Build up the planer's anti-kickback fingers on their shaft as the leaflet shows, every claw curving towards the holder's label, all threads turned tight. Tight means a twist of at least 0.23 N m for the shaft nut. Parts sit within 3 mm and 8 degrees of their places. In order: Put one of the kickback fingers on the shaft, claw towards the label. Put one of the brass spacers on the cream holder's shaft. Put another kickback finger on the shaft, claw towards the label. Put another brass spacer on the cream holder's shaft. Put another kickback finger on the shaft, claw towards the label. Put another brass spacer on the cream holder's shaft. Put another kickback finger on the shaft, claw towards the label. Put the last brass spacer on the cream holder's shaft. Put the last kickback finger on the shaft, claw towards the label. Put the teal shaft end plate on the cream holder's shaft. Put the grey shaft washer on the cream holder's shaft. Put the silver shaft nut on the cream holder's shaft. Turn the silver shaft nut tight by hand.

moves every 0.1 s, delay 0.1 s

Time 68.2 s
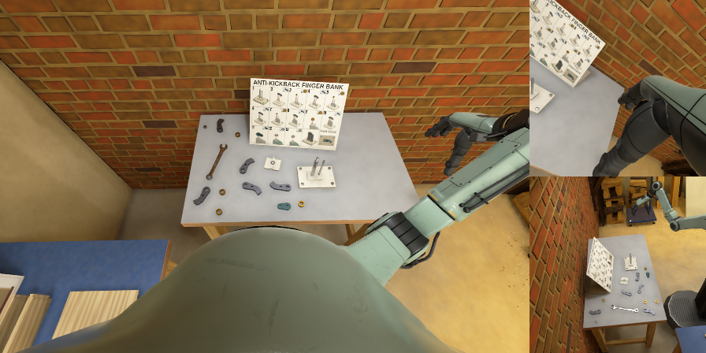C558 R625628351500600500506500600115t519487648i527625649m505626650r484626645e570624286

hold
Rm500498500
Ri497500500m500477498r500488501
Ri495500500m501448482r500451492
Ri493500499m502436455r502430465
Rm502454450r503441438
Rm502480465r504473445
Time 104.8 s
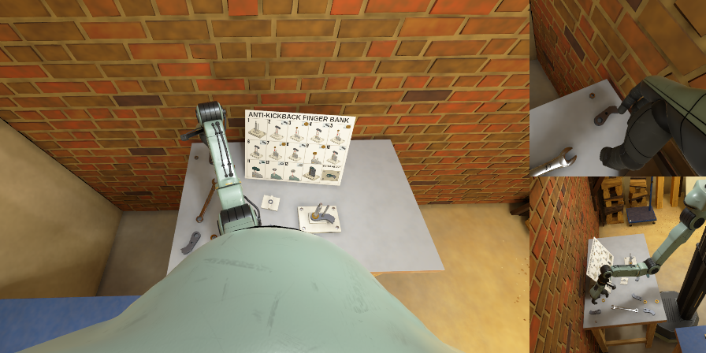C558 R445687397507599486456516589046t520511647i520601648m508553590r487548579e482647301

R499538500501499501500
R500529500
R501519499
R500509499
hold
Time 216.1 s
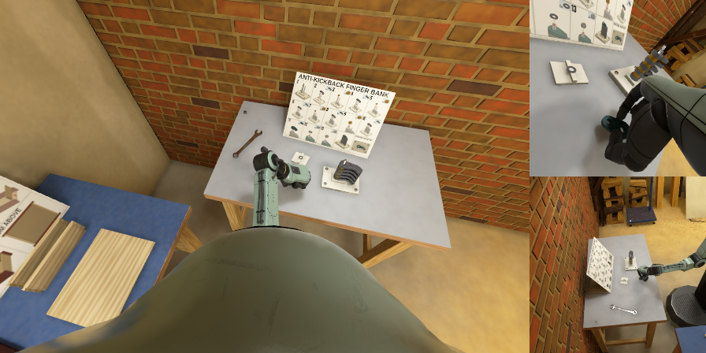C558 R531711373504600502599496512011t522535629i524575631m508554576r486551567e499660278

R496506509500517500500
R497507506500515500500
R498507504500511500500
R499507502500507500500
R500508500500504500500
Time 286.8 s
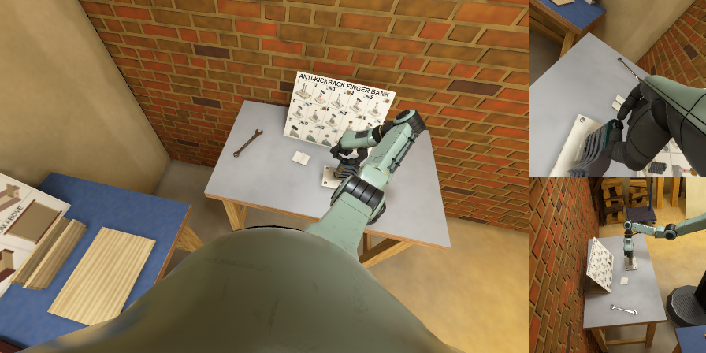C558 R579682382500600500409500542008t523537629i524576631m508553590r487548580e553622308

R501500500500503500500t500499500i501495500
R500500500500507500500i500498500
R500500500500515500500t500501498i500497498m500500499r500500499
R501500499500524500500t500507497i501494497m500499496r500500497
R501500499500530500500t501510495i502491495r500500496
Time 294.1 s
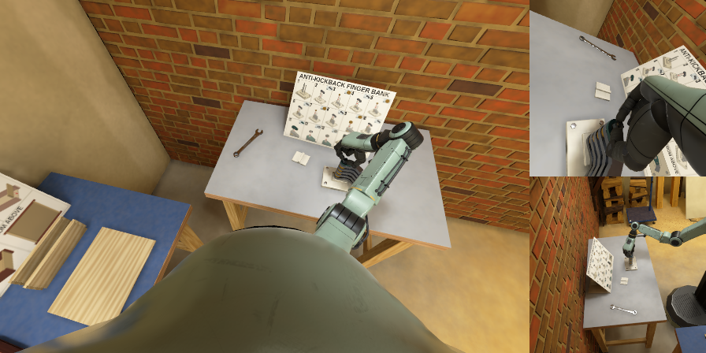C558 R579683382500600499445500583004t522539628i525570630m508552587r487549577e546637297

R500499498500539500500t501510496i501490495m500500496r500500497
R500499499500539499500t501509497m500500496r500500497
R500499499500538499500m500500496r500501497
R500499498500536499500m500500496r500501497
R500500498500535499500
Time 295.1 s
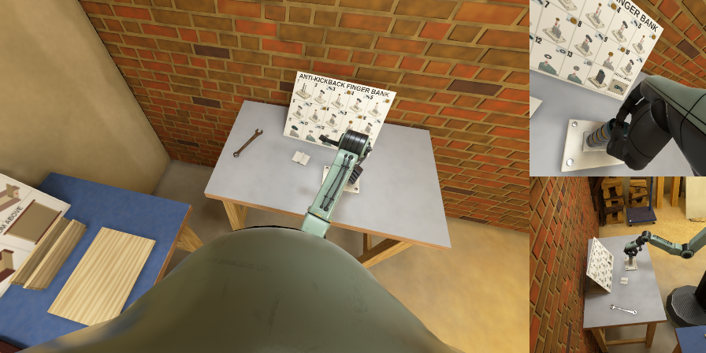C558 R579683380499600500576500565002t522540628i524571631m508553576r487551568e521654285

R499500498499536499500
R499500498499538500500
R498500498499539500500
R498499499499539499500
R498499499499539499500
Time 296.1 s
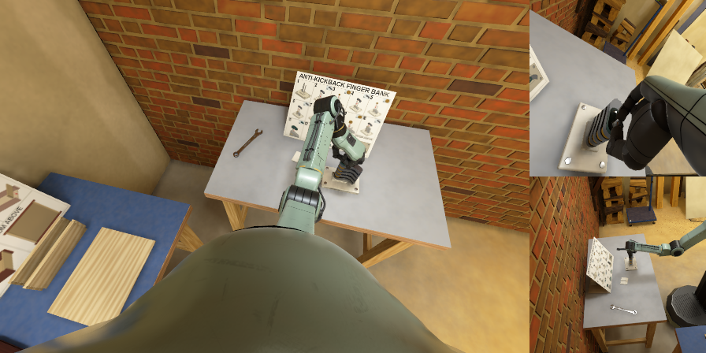C558 R578683380500600500585500447003t523540628i524571630m508554576r486551567e522637311

hold
Rt500506498i501493497
Rt500501499i500498499
Rt500499500i500501500
R499500499501498500500
R499500499501494500500t500499500i500501500
R500500500500489500500
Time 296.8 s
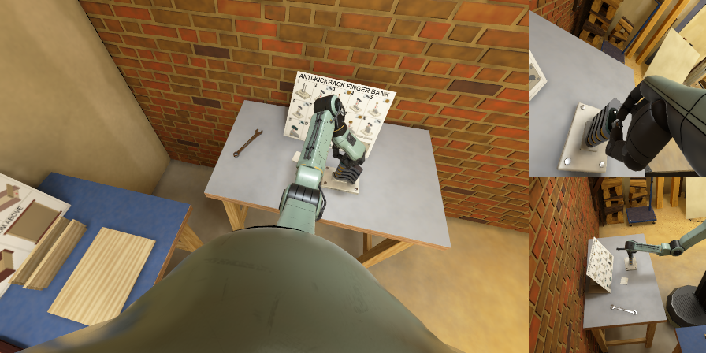C558 R578683380500600500585500448006t523539629i524572631m508554576r486551567e522637311

R501500500500477500500t500497500i500503499
R501500500500466500500
R501500499500461500500t500499500
R501499500501460500500i500502500m500499505r500498505
R501500501501460500500m500498508r500499506
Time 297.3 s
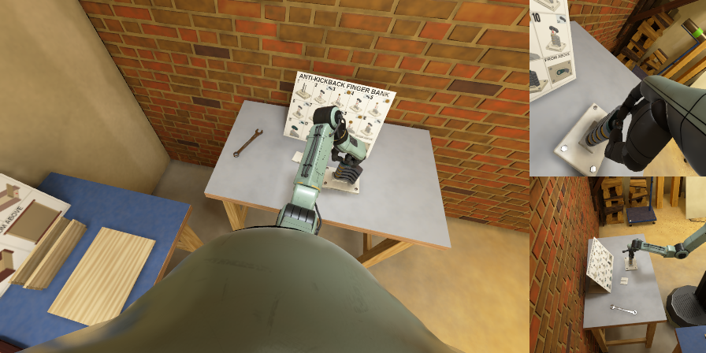C558 R579683380499600499600501500010t523536628i524575630m508554576r487551567e519649297

R501500501501461500500r500499506
R501500501501463500500m500499505r500499505
R501500500501464500500m500500505r500499505
R501500500501465500500r500499505
R501499501502465501500m499500503
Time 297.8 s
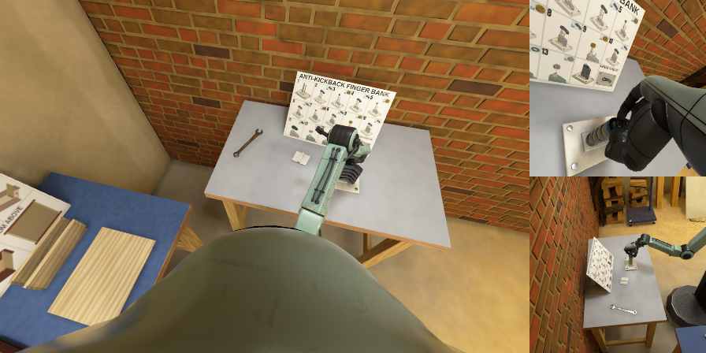C558 R579683380500600499580501560009t523536628i524577630m508552586r487549576e521654287

R501500502501466501500
R501500501501466501500m500500501r500500501
R501500501501465501500
R501499502501464501500m500500501
R500499502500464501500
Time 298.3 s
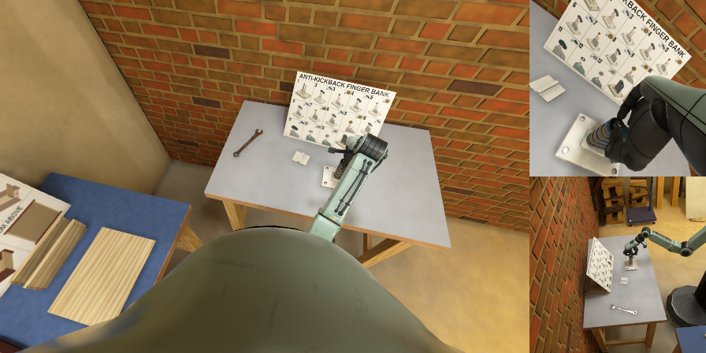C558 R579683381500600499526500597009t523536628i524577630m508552589r487548580e528653284

R500499501500463501500
R500500501501462501500
R500499501501462501500
R500499501500462501500
R500499501499462501500
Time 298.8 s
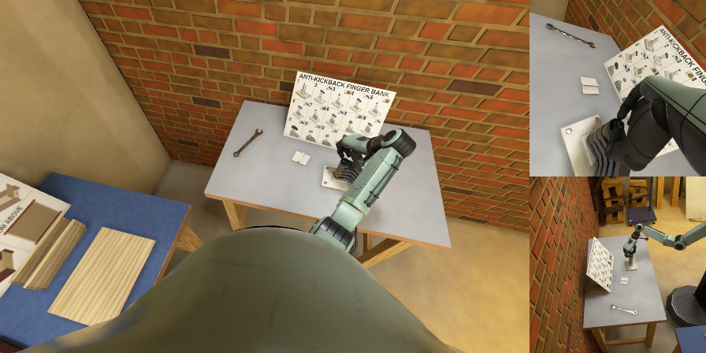C558 R579683381501600500451500587009t523536628i524577630m508552589r487548580e544640295

R499499501499465501500
R499498501500469501500
R499498500500477501500
R499498500500489500500
hold
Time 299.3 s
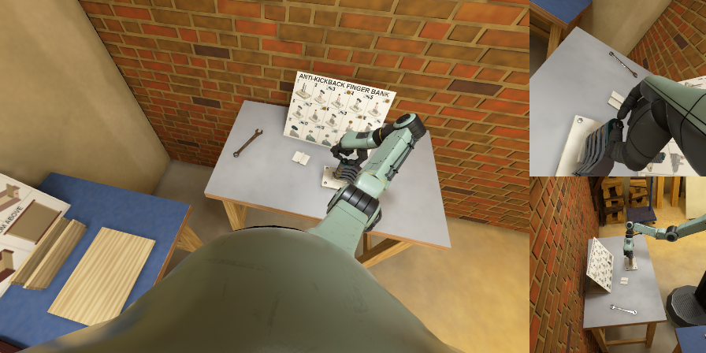C558 R579683382500600500412500548009t523536628i524577630m508552589r487548580e552625306

hold
hold
R501500500500501500500t500503500i500497500
R501501501500502500500t500504500i500495500
R500500500500504500500
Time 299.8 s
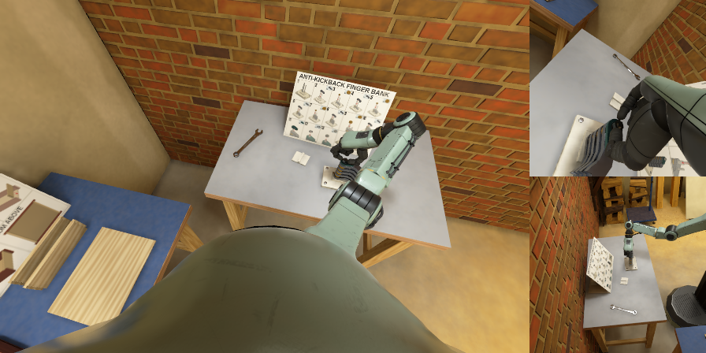C558 R579683382500600500413500549006t523538628i524574630m508552589r487548580e552625306

R500500500500508500500t499498500i500495500
R500500500500519500500i499500500
R500500500500528500500t500502498i500497498m500500499r500500499
R500500499500533500500t501507497i501494496m500500496r500500496
R501500499500537500500t501510496i502491495
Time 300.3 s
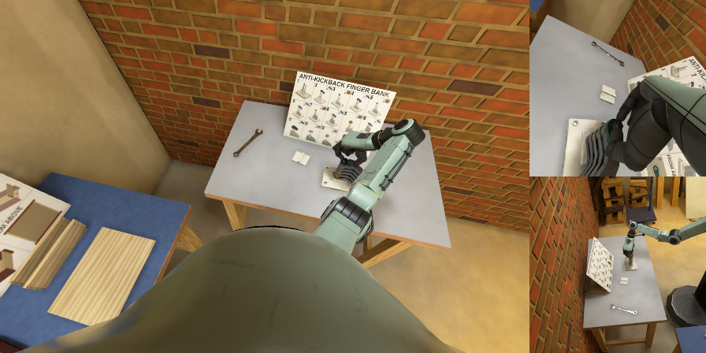C558 R579683382500600500438500579004t522538628i524572630m508552588r487549578e546637297

R501500498500539500500m500500496r500500496
R500500498500539500500t501509497i502490496m500500496r500500497
R499500498500538499500m500500496r500500497
R499501498500537499500m500500496r500501497
R499501498500537500500m500500496r500501497
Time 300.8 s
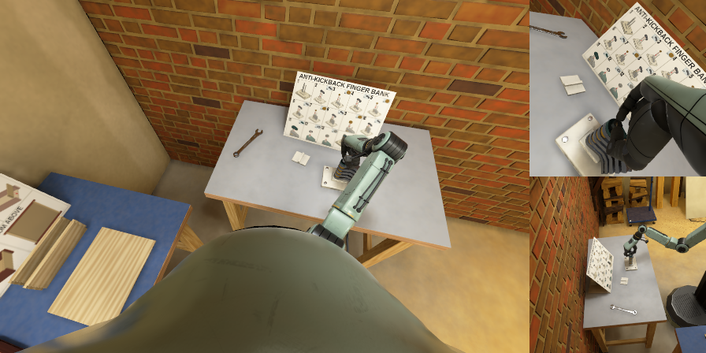C558 R580682381500600500500500600003t522540628i524572631m508552582r487549573e535649288

R499501499500536500500
R499501499500534499500m500500497r500501497
R498501499499534499500
R498501499499534499500m500501498r500501498
R498501499499534499500r500501498
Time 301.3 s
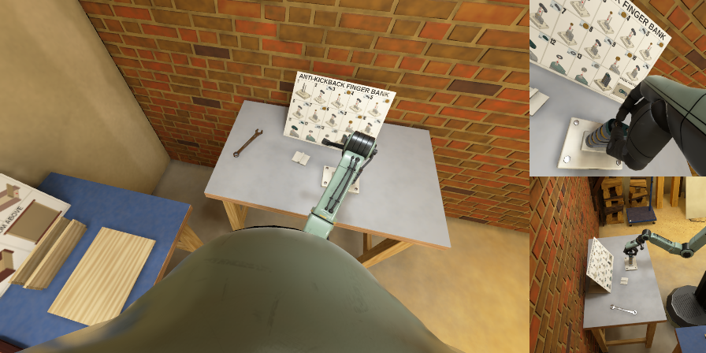C558 R579682381499600500567500574003t522540628i524572631m508552577r487550569e522654285

R498501499499535500500
R498501499499536500500
R498501499499537499500
R498501500499538499500
R498501500499539500500
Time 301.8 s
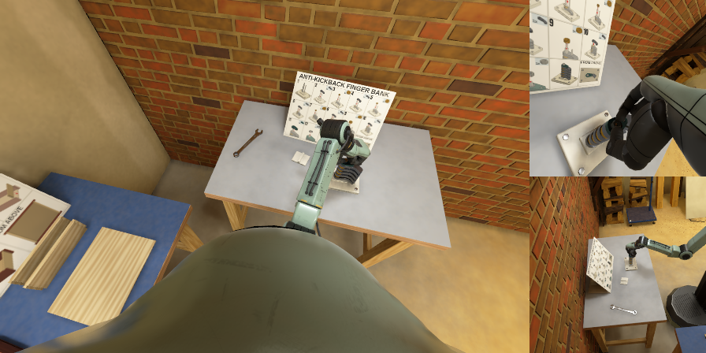C558 R579682380500600501598500521003t523540628i524572631m508553576r487551567e519652292

R498501500499540500500
R498501501498540500500
R498501501498539500500
R498501500499527500500
R499501500499512500500
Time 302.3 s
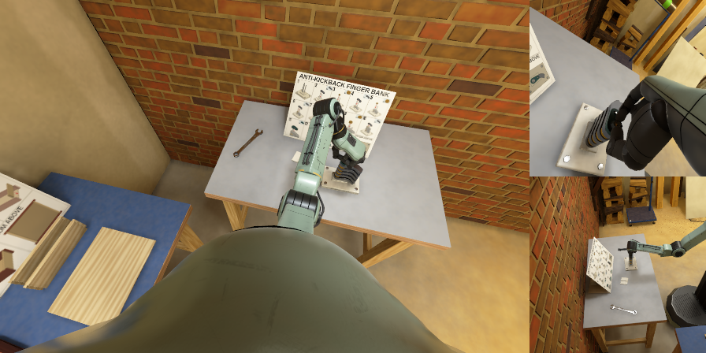C558 R578682380501600501585500448003t522540628i524572631m508553576r487551567e522637311

hold
hold
R500501500499499501500t501507497m500501499
Rt500503499i500496498
Rt499500500i500501500m500499500
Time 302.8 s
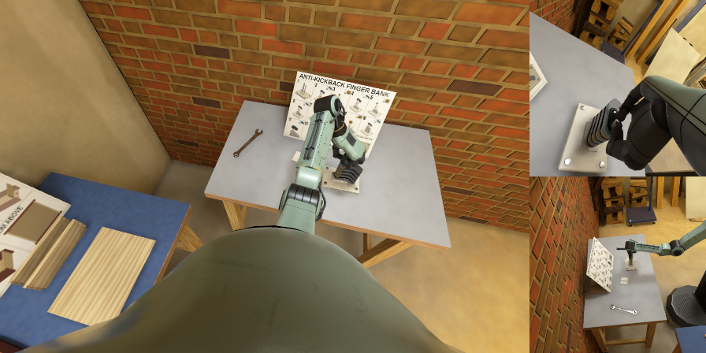C558 R578682380500600500584500446004t523540628i524571631m508554576r487551567e522636312

R500501500500498500500t500499500m500499501
R500501500500495500500t500499500i500501500
R500500500500490500500t500499500i500501500
R500500500500478500500t500498500i500502500
R501501500500466500500t500497500i500503500
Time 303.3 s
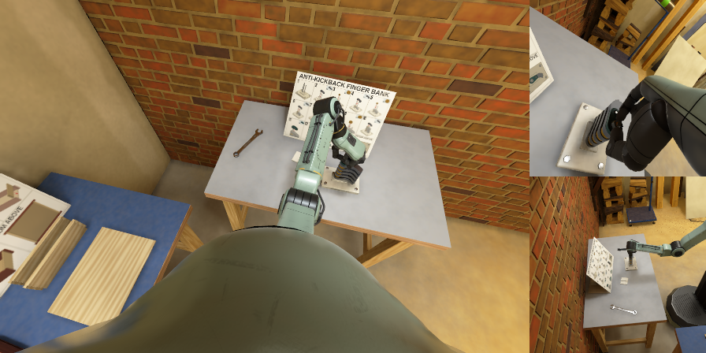C558 R578683380500600500591500458006t522538628i524573631m508553577r487551567e522638310

R501500499500461500500t500498500i500502500
R501499499500460500500t500500501i499502500m500500503r500499503
R501500500501461500500m500500507r500499506
R501501501501462500500m500499509r500499506
R501500501501463500500m500500507r500499507
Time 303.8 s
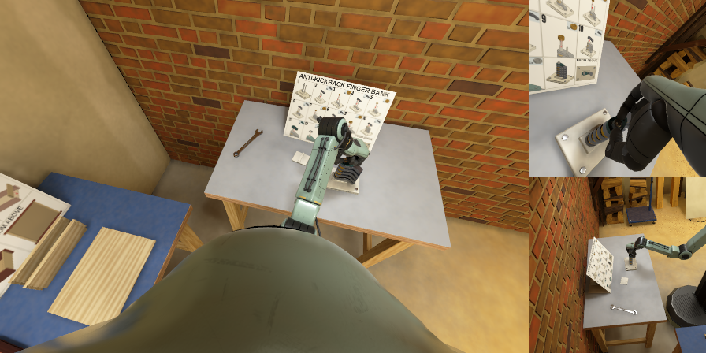C558 R579683380500600499596500529009t522537629i523577631m508553582r487550571e519650294

R501500501501464501500m500500506r500499506
R501500501501465501500m500500503r500499505
R501499501501465500500m500500502
R501499501501466501500m500500501
R501500501501466501500r500500501
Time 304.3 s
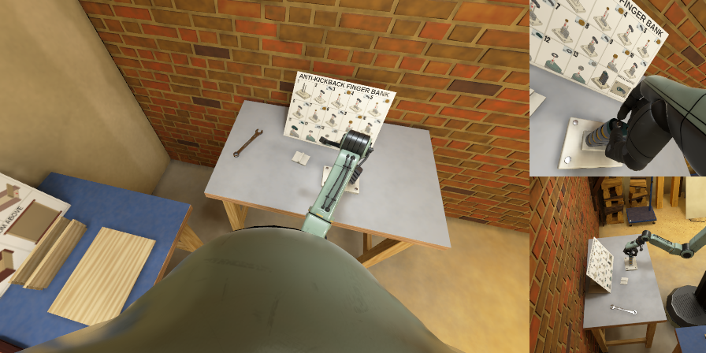C558 R579683381501600499556500583008t522537629i523577631m508552589r487549579e523654285

R501500501501466501500
R500500501500465501500
R500500501500464501500
R500500502500463501500
R500499502500462502500
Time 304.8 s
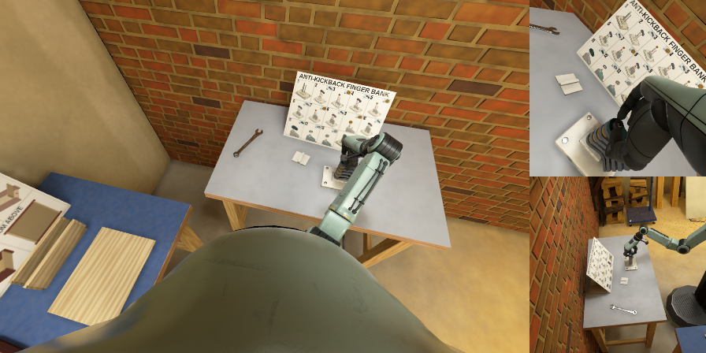C558 R579683381501600499486501599008t522537629i523577631m508552589r487549580e535648288

R500499501500461502500
R499499501500461501500
R499499501500463501500i500499499
R499499501500465501500
R499499501500468501500
